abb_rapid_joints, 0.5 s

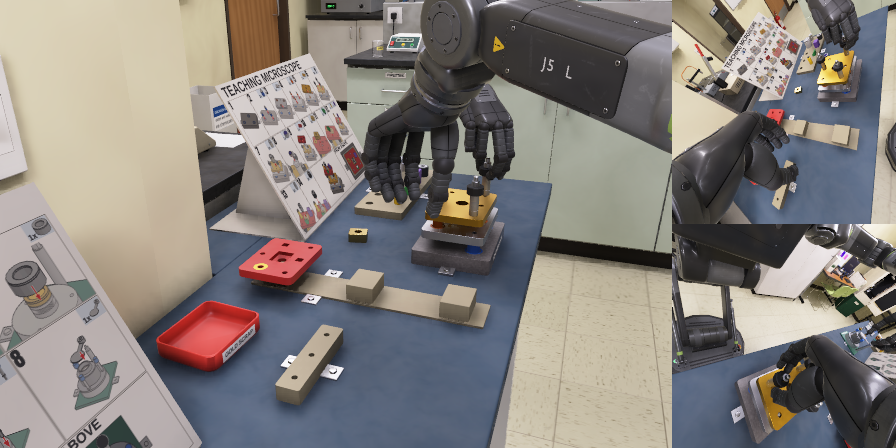R joints 98 32 -88 95 128 -79 -68, 396 -47 133, 0 0 -100, -63 78 0, 29, tips 15 24 124, 24 68 126, 7 69 125, -10 40 66, -21 39 60. L joints 140 77 -119 114 111 -64 -11, 419 299 202, 0 0 -100, -71 71 0, 36, tips 15 -21 124, 21 -72 125, 4 -72 125, -12 -73 122, -27 -75 109. Torso joints 255. Base. Camera 265 906 439, 36 -84 -40, -92 -38 -2
T_ROB_R: MoveAbsJ [98.4,32.1,-87.5,95.1,127.9,-79.0,-67.6], vmax, fine, tool0;
T_ROB_R: g_MoveTo 29.0;
T_ROB_R: Set_thumb [14.9,24.4,124.2];
T_ROB_R: Set_index [23.5,68.4,125.6];
T_ROB_R: Set_middle [6.6,68.6,125.4];
T_ROB_R: Set_ring [-9.6,40.2,65.7];
T_ROB_R: Set_little [-21.3,39.4,59.6];
T_ROB_L: MoveAbsJ [139.5,77.1,-119.2,113.6,111.3,-63.6,-10.9], vmax, fine, tool0;
T_ROB_L: g_MoveTo 36.0;
T_ROB_L: Set_thumb [15.3,-21.1,124.3];
T_ROB_L: Set_index [21.0,-72.0,125.2];
T_ROB_L: Set_middle [3.9,-72.3,125.1];
T_ROB_L: Set_ring [-12.3,-72.6,121.5];
T_ROB_L: Set_little [-27.3,-74.8,109.4];
Set_torso [255.0];
Set_base [0.0,0.0,0.0];

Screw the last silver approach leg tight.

T_ROB_R: MoveAbsJ [98.3,32.8,-87.6,95.7,127.7,-78.4,-66.8], vmax, fine, tool0;
T_ROB_R: g_MoveTo 5.8;
T_ROB_R: Set_thumb [14.9,29.1,124.3];
T_ROB_R: Set_index [23.5,59.7,125.6];
T_ROB_R: Set_middle [6.2,61.6,124.6];
T_ROB_R: Set_ring [-9.7,40.1,65.2];
T_ROB_R: Set_little [-20.7,39.5,59.2];
T_ROB_L: MoveAbsJ [139.5,77.0,-119.2,113.5,111.3,-63.6,-10.8], vmax, fine, tool0;
T_ROB_L: g_MoveTo 35.8;
T_ROB_L: Set_thumb [15.3,-21.3,124.3];
T_ROB_L: Set_index [20.9,-71.6,125.3];
T_ROB_L: Set_middle [4.0,-71.6,125.1];
T_ROB_L: Set_ring [-12.3,-72.7,121.6];
T_ROB_L: Set_little [-27.2,-74.7,109.3];
Set_base [0.1,-0.1,0.0];
